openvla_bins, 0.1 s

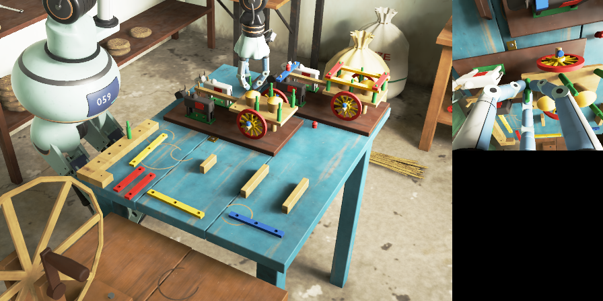R 67 -189 1523, -3 83 56, 34 53 -78, 8, tips 0 -12 146, 10 6 147, -11 6 147. Base. Camera 849, -1 -81 -58

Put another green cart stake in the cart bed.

128 128 128 128 128 128 0 128 128 128 128 128 128 128 128 128 128 128 128
